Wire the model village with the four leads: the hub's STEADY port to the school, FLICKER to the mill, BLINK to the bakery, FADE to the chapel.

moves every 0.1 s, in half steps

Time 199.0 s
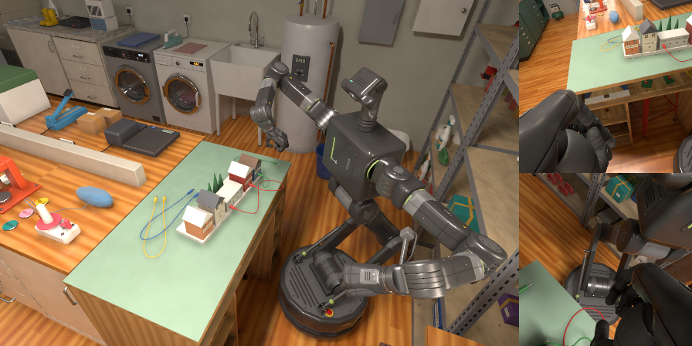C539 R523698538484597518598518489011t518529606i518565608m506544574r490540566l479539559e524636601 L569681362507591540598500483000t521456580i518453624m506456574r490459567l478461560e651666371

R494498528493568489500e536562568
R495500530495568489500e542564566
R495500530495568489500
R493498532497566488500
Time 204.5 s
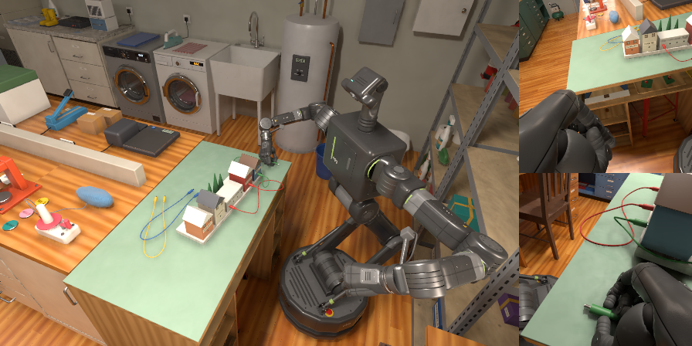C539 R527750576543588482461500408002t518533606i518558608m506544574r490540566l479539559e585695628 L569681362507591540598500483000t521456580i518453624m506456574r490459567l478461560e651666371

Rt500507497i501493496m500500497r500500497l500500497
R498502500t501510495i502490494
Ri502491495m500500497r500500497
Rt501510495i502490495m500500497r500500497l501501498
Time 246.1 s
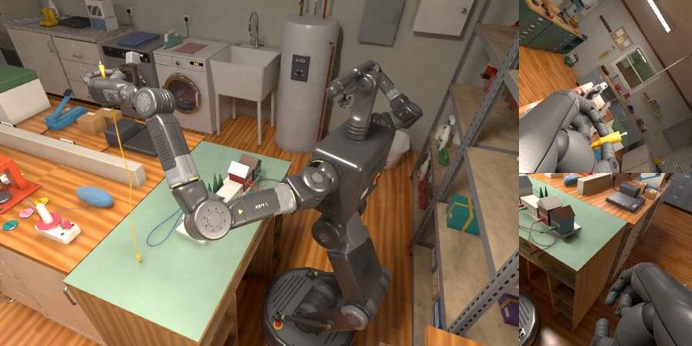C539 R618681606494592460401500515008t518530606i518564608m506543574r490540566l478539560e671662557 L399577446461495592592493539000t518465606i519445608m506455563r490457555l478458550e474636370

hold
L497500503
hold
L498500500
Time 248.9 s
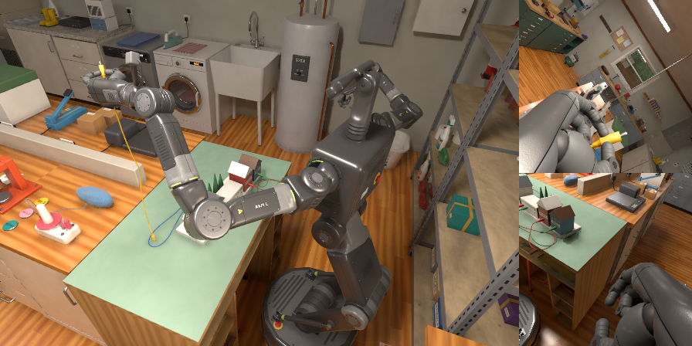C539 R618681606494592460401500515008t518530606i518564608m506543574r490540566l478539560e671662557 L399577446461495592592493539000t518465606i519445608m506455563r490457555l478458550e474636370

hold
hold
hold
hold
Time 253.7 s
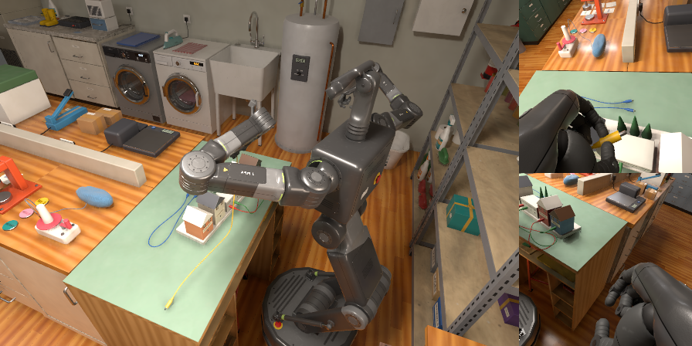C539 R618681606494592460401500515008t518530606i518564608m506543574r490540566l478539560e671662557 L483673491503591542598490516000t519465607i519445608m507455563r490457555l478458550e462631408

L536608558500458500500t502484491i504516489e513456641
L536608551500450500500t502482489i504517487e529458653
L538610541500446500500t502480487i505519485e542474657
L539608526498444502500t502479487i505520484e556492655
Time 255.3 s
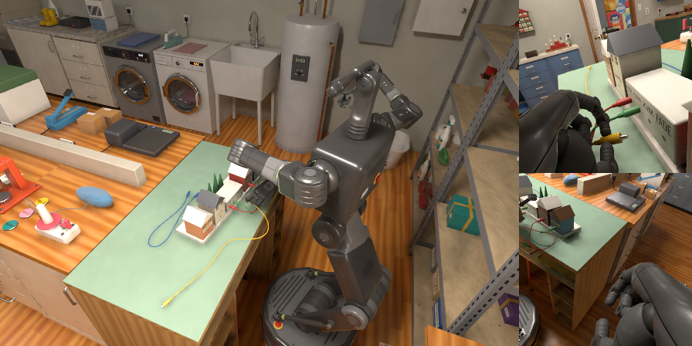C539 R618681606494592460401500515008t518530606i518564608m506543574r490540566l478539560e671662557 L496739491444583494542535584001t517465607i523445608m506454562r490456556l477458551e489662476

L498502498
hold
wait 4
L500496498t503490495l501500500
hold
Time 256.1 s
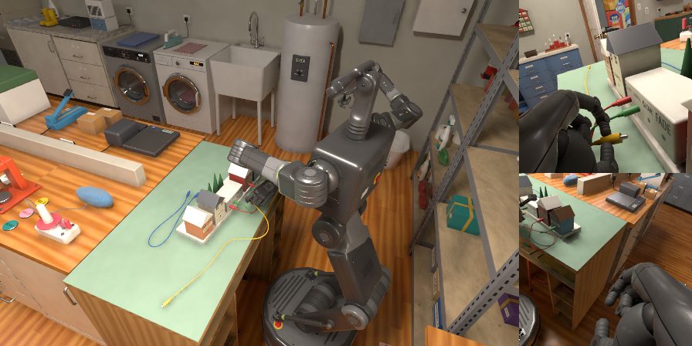C539 R618682607494591460401500515008t518530606i518564608m506543574r490540566l478539560e671662557 L496739491444583494542535584001t518465607i523445608m506454563r490456556l478458551e489662476

hold
L500500498
hold
hold
L489500498
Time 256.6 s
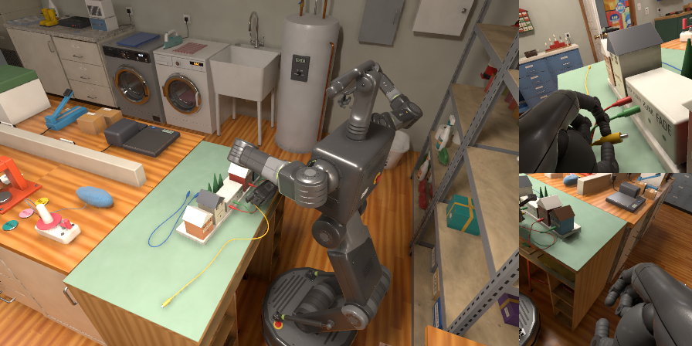C539 R618682607494591460401500515008t518530606i518564608m506543574r490540566l478539560e671662557 L496739491444583494542535584001t518465607i523445608m506454563r490456556l478458551e489662476

L479500499
L471500498t503489494i498510493e484502485
L473500498
L483502498
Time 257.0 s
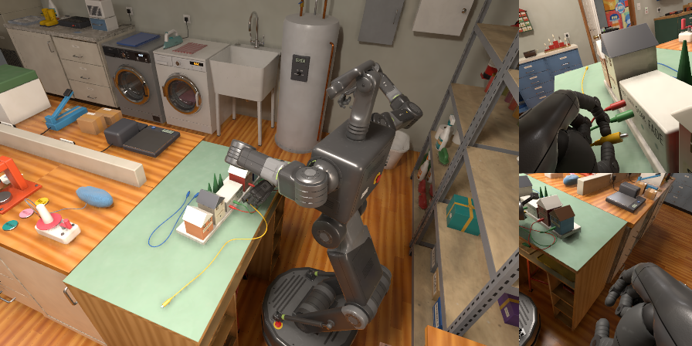C539 R618682607494591460401500515008t518530606i518564608m506543574r490540566l478539560e671662557 L491739491444583494542535584001t518465607i523445608m506454563r490456556l478458551e487663474

L492500500
hold
hold
Lt503489495
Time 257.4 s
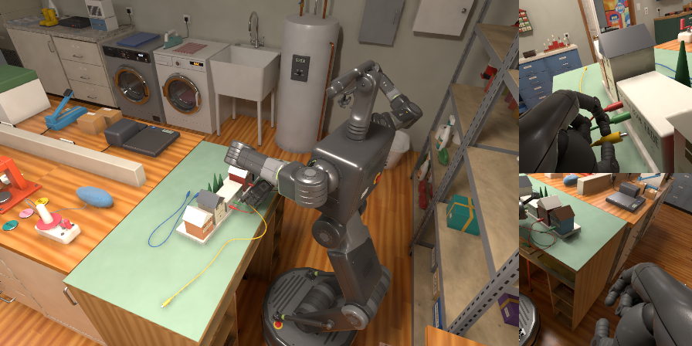C539 R618682607494591460401500515008t518530606i518564608m506543574r490540566l478539560e671662557 L490739491444583494542535584001t519465607i523445608m506454563r490456556l478458551e487662474

L500498498500500498500
L498498498498496492500
L496498499495494487500
L492498500493492485500e489504488
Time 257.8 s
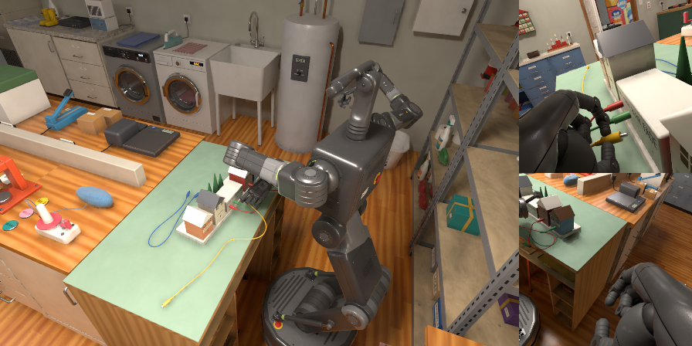C539 R618681607494592460401500515008t518530606i518564608m506543574r490540566l478539560e671662557 L490739491450586490542534584001t519465607i523445608m506454563r490456556l478458551e486662473

L491498498493492485500
L493500497493492485500
L496498499495494489500
hold
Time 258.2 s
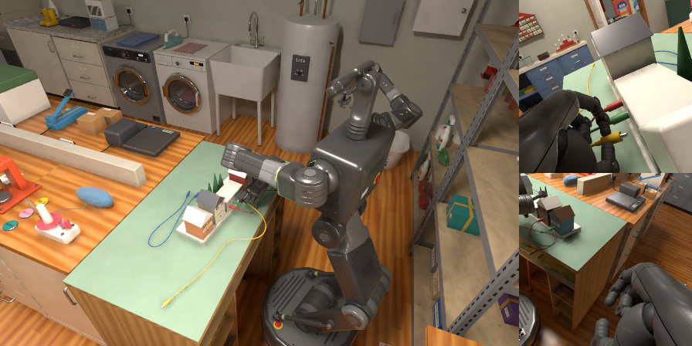C539 R617682607494591460401500515008t518530606i518564608m506543574r490540566l478539560e671662557 L489739491458589484541534585001t519465607i523445608m506454563r490456556l478458551e484662470

L500498498
hold
hold
L494500501
L488500503
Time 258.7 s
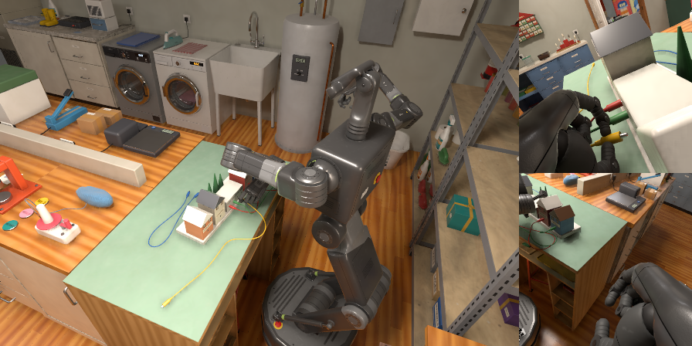C539 R618682607494591460401500515008t518530606i518564608m506543574r490540566l478539560e671662557 L489740491458589484541534585001t519465607i523445608m506454563r490456556l478458551e483662470

L487498505
L487498505
L489498507500498500500
L494498508498494500500
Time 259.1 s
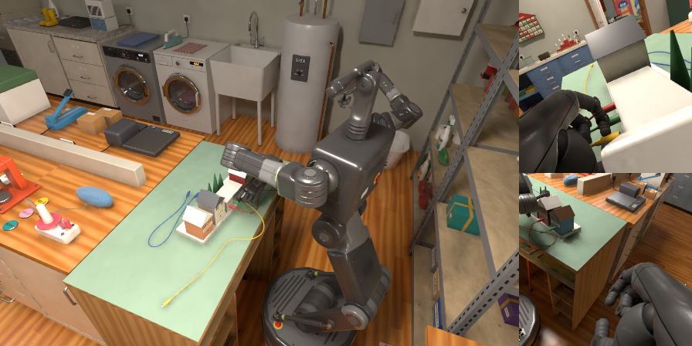C539 R618681607494592460401500515008t518530606i518564608m506543574r490540566l478539560e671662557 L487740492458589483540535585001t519465607i523445608m506454563r490456556l478458551e483662470

L496496509500492498500
L496494511500492498500t504487493i499512492
L492494512500492498500t504485491i499515490
L494496512500494498500t504483490i501516489
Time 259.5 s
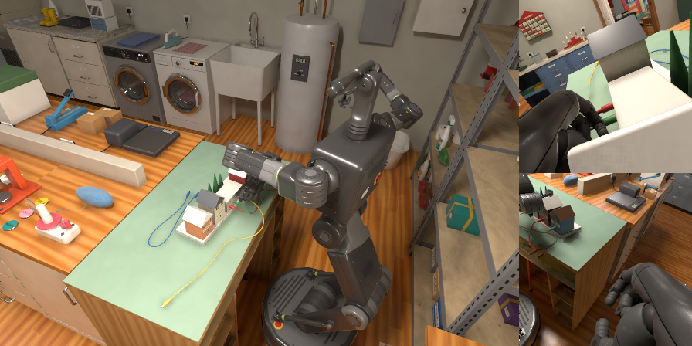C539 R618681606494592460401500515008t518530606i518564608m506543574r490540566l478539560e671662557 L487739494460590481536535587001t519465606i519445608m506454563r490456556l478458551e484662471

L493498506t504481488
L492498502500498500500t504479487i504518488
Li505519487
hold
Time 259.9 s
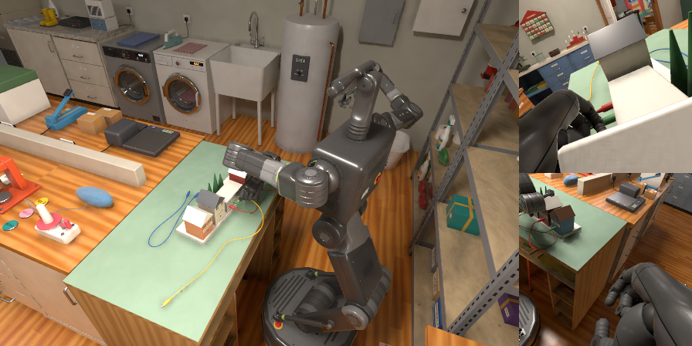C539 R618681606494592460401500515008t518530606i518564608m506543574r490540566l478539560e671662557 L487739494461590480535535587000t520465606i519445608m507454563r490456556l478458551e485662472

Lt504479486i505519486
L493500497500502502500
L494500491501506504500
L496502484501508504500
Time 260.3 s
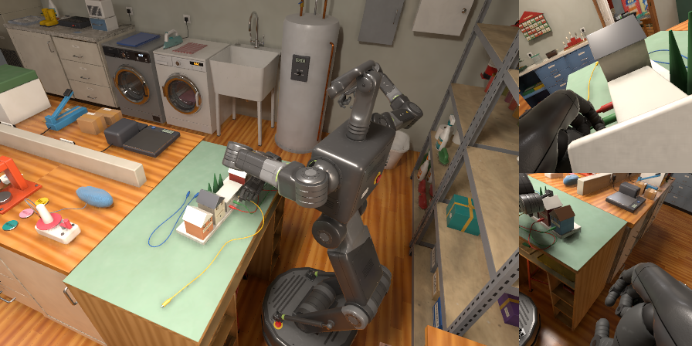C539 R618682607494591460401500515008t518530606i518564608m506543574r490540566l478539560e671662557 L487739494459589481537535586000t520465606i519445608m507454563r490456556l478458551e484662471

L500502482500506502500
L506500482500500500500
L513498485500492498500
L517498492499490496500t501483490i504516489m500500499
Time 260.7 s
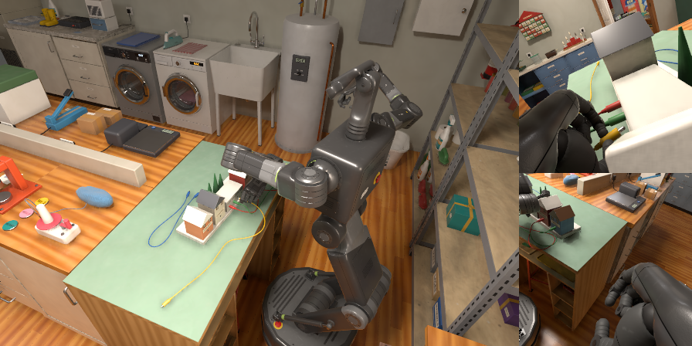C539 R617681606494592460401500515008t518530606i518564608m506543574r490540566l478539560e671662557 L489739491460590481536535587000t522464606i519445608m507454563r490456556l478458551e484663470

Lt500487493i503512492r500500499l500499499
Lt500491496i502509495
hold
Li502509494l500501501
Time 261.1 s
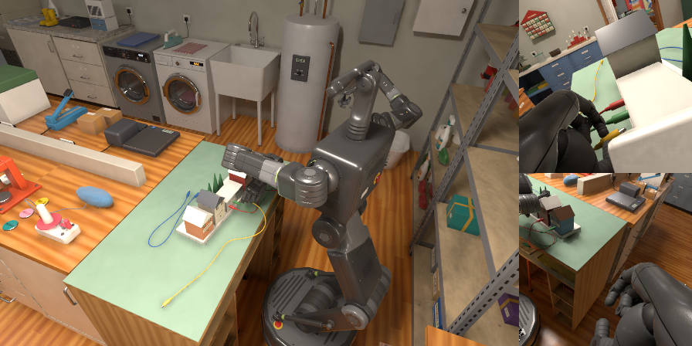C539 R618682607494591460401500515008t518530606i518564608m506543574r490540566l478539560e671662557 L490739491461590480535535587000t521465606i519445608m507454562r490456555l478457550e484663471

L499500496
hold
L500498498
L500498502500504500500
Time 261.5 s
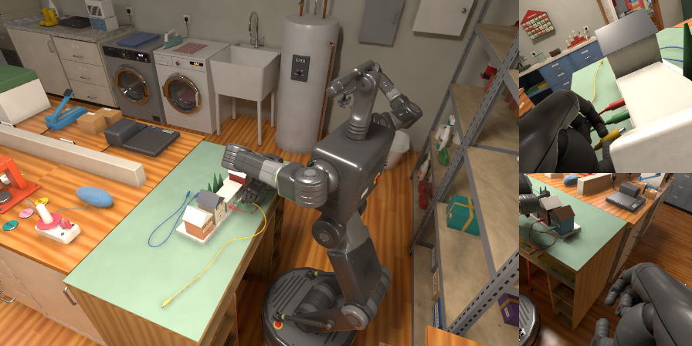C539 R618681607494592460401500515008t518530606i518564608m506543574r490540566l478539560e671662557 L490739491461590480535535587000t521465606i519445608m507454562r490456555l477458551e484663470

L503498503500508500500
L503498505500512500500t499490495m500501501r500500501l501500500
L503498503500510500500
L500498502500506500500
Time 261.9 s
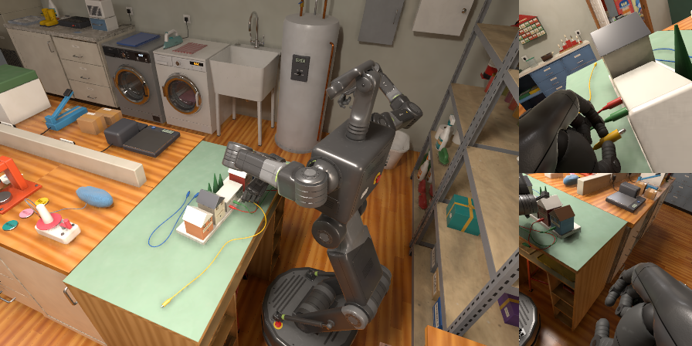C539 R618682607494591460401500515008t518530606i518564608m506543574r490540566l478539560e671662557 L491739492460590482541535584000t520465606i519445608m507455563r490456556l478458551e485663471

L500500500
hold
hold
L494498499
L488496501
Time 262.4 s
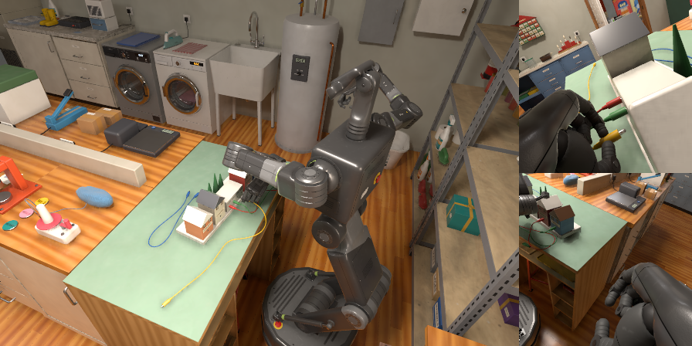C539 R618682607494591460401500515008t518530606i518564608m506543574r490540566l478539560e671662557 L490739493460590482541535584000t520465606i519445608m507455563r490456556l478458551e485663472

L484496502
L484498504
L484498504500502500500
L486496503500504500500e497502497
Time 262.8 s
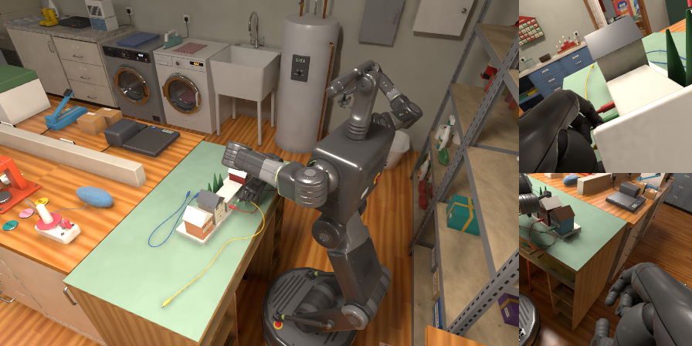C539 R618682607494591460401500515008t518530606i518564608m506543574r490540566l478539560e671662557 L488739493460590482541535584000t520465606i519445608m507455563r490456556l478458551e484662471

L488496503502506500500e498500498
L488498503502506500500t501488494i503512492e497504497
Lt501486493i503514490
L492498502t502484491i504516488
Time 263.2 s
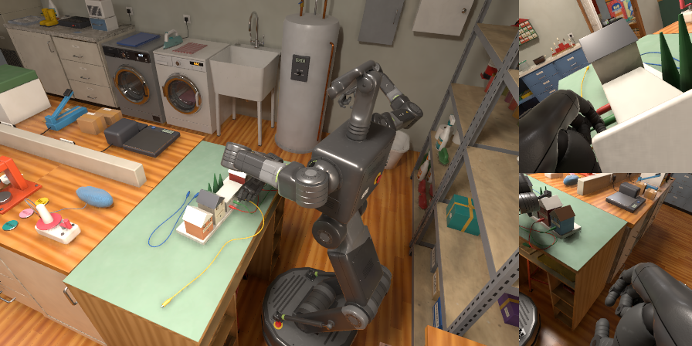C539 R618681606494592460401500515008t518530606i518564608m506543574r490540566l478539560e671662557 L486739494459590484545535583000t519465606i519444608m507455563r490456556l478458551e483662470

Lt502482490i504518487
Lt503480488i505519485
Lt503479487i505520484
L496500501
L498500500500498502500
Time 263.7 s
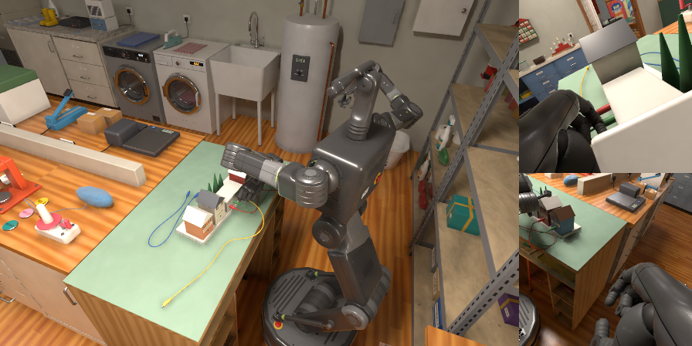C539 R618681606494592460401500515008t518530606i518564608m506543574r490540566l478539560e671662557 L486739494459590484545534583000t519464606i519444608m507455563r490456556l478458551e483662470

L503500497500496500500
L511500493500496500500e508502508
L516500490t502481489i505519485e509496510
L520500489500504500500t501485492i504516489r500500499e509496510
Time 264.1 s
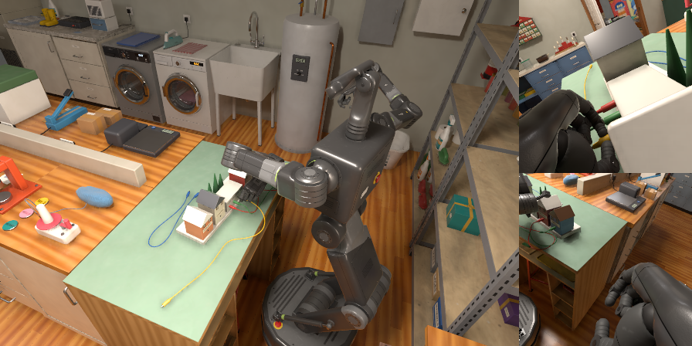C539 R617682607494591460401500515008t518530606i518564608m506543574r490540566l478539560e671662557 L488739493459590484543535583000t519464606i519444608m507455563r490456556l478458551e484662471

L514498491t500489494i503513491m500499499e506498507
L507498494t500492496i502511493e502502502
hold
Lt500491496
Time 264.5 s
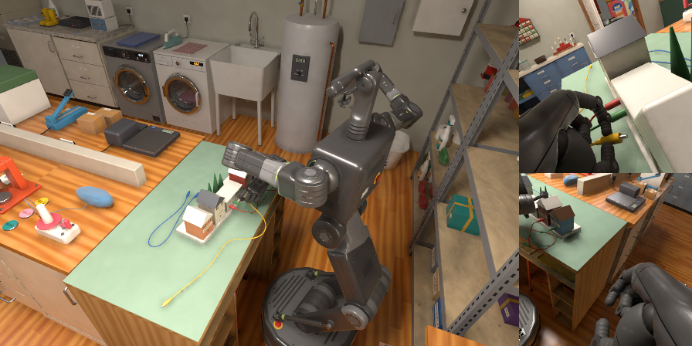C539 R618681607494592460401500515008t518530606i518564608m506543574r490540566l478539560e671662557 L490739492459590484544535583000t518466607i525446608m507454562r490457555l478458551e484662471

hold
Lt503489495m500501501
hold
L502498498t504491495
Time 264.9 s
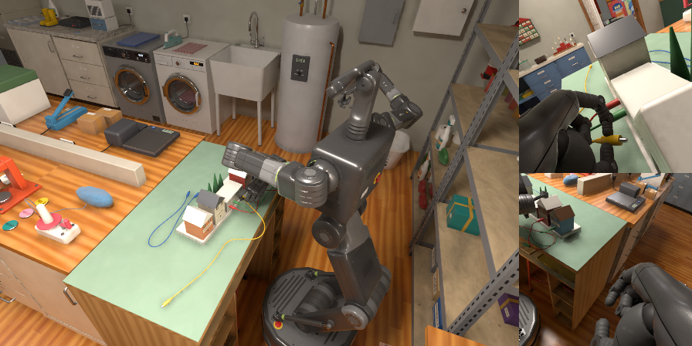C539 R618682607494591460401500515008t518530606i518564608m506543574r490540566l478539560e671662557 L490739492459590484544535583000t517465607i525446607m507455563r490457555l478458551e484662471

L505492495502498502500t504492496i495507494
L512484491504492501500i495507495
L519474485509486502500t503493497i496506496e496480501
L522470479513480503500t501494497i500506497e491474496
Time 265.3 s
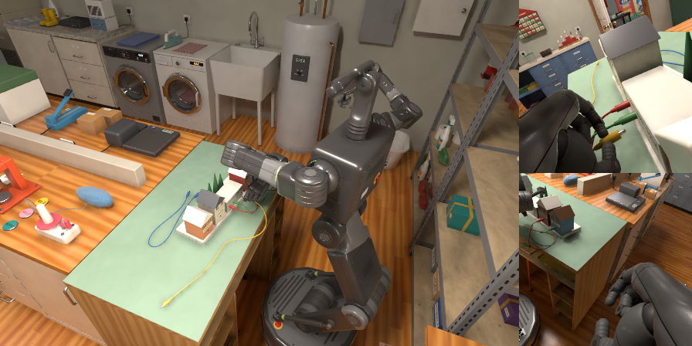C539 R618682607494591460401500515008t518530606i518564608m506543574r490540566l478539560e671662557 L493736490459590486538532587001t520466607i519445608m507455563r490457555l478458551e483660471

L517470465515476505500i501505497e486464491
L503476452515472505500e477460481
L485486434517470504500t500493497i501506496
L472494420519468504500t500492496i501507495
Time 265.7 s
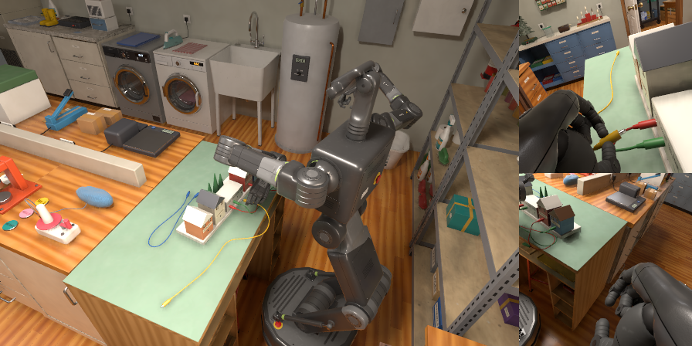C539 R618682607494591460401500515008t518530606i518564608m506543574r490540566l478539560e671662557 L493732480458590488519521596001t520466607i519445608m507455563r490457555l478458551e478653466

L466498413519466504500t500494498i501505497
L464502414517466504500t500495498
L466510424517470504500
L471522435515472505500
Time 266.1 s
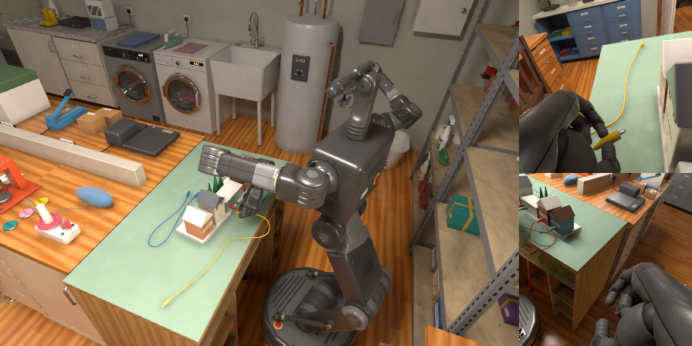C539 R617681606494592460401500515008t518530606i518564608m506543574r490540566l478539560e671662557 L486733464457590491497509600001t520466607i519445608m507455563r490457555l478458551e468651449

L476534448513476503500
L479544460511480502500
L481544471509486502500e489530459
L487540480507490503500
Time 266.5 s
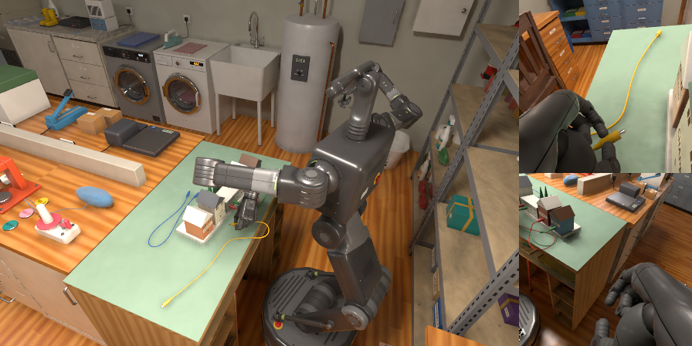C539 R618681607494591460401500515008t518530606i518564608m506543574r490540566l478539560e671662557 L482741457457590492484501599001t520466607i519445608m507455563r490457555l478458551e464655439

L493534489504494501500
L497530495
L500526498
L500522498
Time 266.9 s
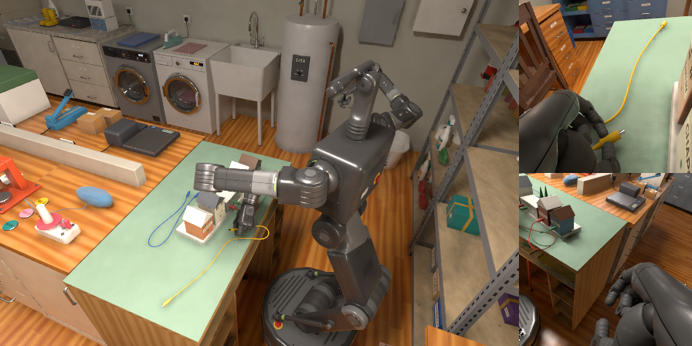C539 R618682607494591460401500515008t518530606i518564608m506543574r490540566l478539560e671662557 L482748456457590492482500598001t520466607i519445608m507455563r490457555l478458551e464660437

L498516498
L498510498
hold
hold
hold
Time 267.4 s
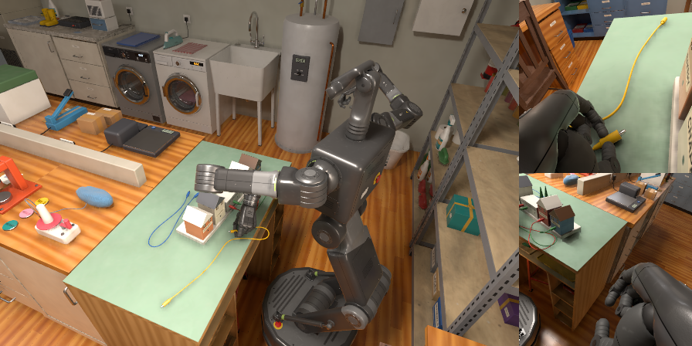C539 R618681606494592460401500515008t518530606i518564608m506543574r490540566l478539560e671662557 L481750456457590492482500598001t520466607i519445608m507455563r490457555l478458551e464661438

Lt500497498i501503498
L500500498t500499500i500501500
Lt500501500i500499500
Lt500501500i500498500
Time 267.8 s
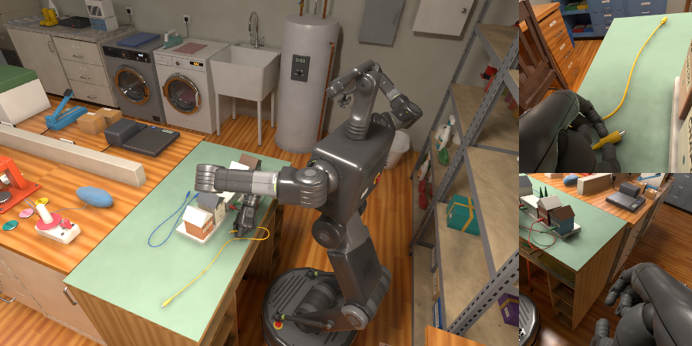C539 R618682607494591460401500515008t518530606i518564608m506543574r490540566l478539560e671662557 L482750456457590492482500598002t520467607i519444608m507455563r490457555l478458551e464661438

Lt500502500i500498500
Lt500503501i499497500
Lt500507501i499492500m500501503r500501502l500501501
Lt499505500m500501506r500503504l501502505
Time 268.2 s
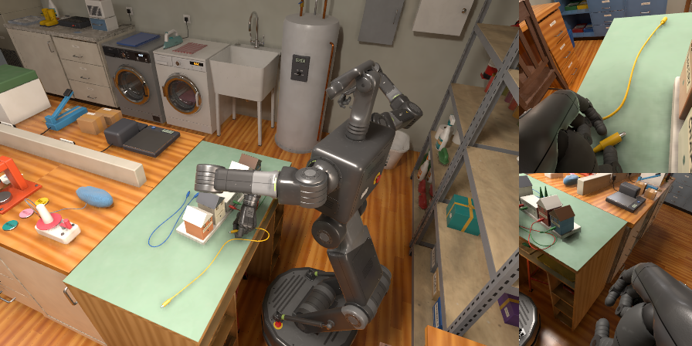C539 R618682607494591460401500515008t518530606i518564608m506543574r490540566l478539560e671662557 L482750456457590492482500598010t520472608i518438608m507456564r490457556l478459551e464661438

Lt498501499m500500506r500502504l500501504
Lm500500506r500501507l501502504
Lm500500506r500501505l501501504
Lr500501504l501501504
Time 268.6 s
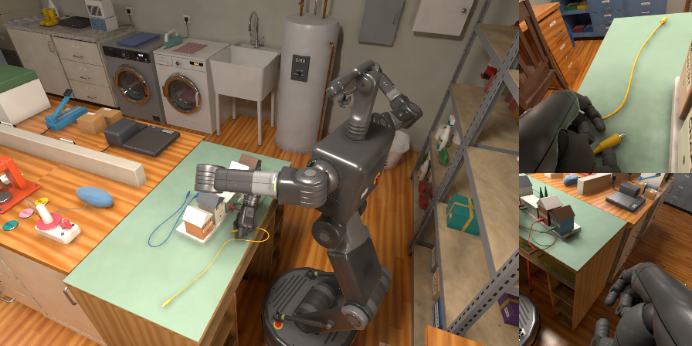C539 R618682607494591460401500515008t518530606i518564608m506543574r490540566l478539560e671662557 L482750456457590492482500598011t518472607i518435608m507456573r490460564l479461557e464661438

Lr500500502
Lr500500502
Ll500500501
L500496498
L500492498
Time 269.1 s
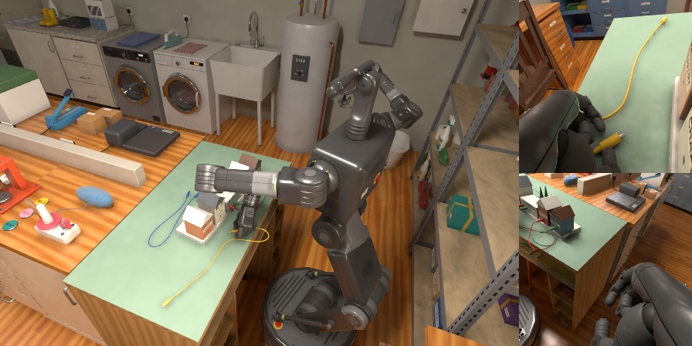C539 R618682607494591460401500515008t518530606i518564608m506543574r490540566l478539560e671662557 L482750456457590492482500598011t518472607i518435608m507456574r490460566l479461559e464661438

L500484500
L502476500
L506466501500500502500
L508458500
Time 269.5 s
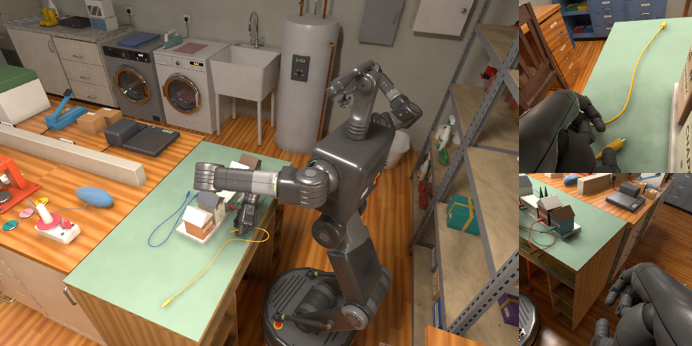C539 R618682606494591460401500515008t518530606i518564608m506543574r490540566l478539560e671662557 L482745456456590492482500598011t518472607i518435608m507456574r490460566l478461560e464659437

L513452501499500504500
L513454501
L510464500498500502500
L504478499498500502500
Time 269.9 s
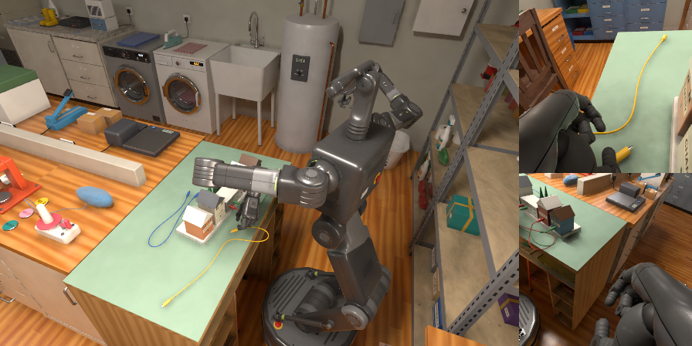C539 R618682607494591460401500515008t518530606i518564608m506543574r490540566l478539560e671662557 L485736456454589492483500598011t518472607i518435608m507456574r490460566l478461560e464654438

L502490500
L500496500
hold
hold
L496510499500494500500
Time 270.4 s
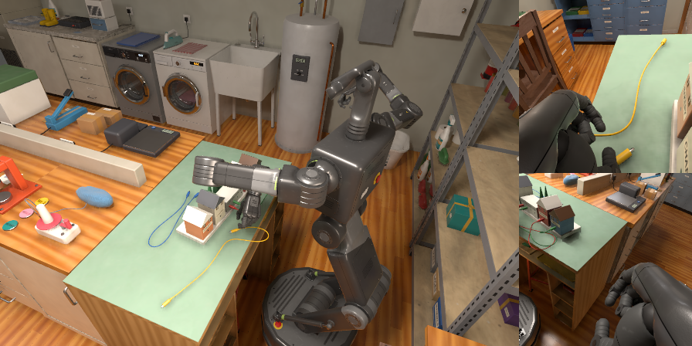C539 R618681607494591460401500515008t518530606i518564608m506543574r490540566l478539560e671662557 L485735456454588492483500598011t518472607i518435608m507456574r490460566l478461560e464653438

L492522502500486500500
L486536503500478500500
L485544505502474500500
L484546504502474500500
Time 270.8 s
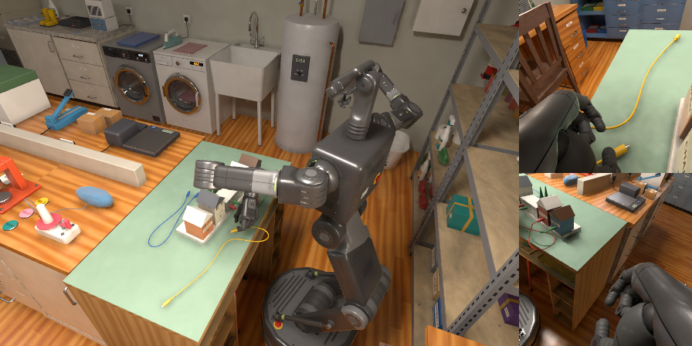C539 R618682607494592460401500515008t518530606i518564608m506543574r490540566l478539560e671662557 L483741457455588485469500595011t518472607i518435608m507456574r490460566l478461560e464658438

L488540503500478500500
L492532502500486500500
L498526500
L500518498
